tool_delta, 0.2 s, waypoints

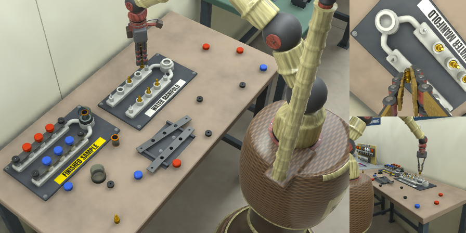R -138 1291 1423, 1 100 0, 22 0 -98, 10. Base. Camera 2297, 0 76 66, 100 0 0

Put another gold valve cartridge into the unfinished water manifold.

R481501516500499498490 B500500500
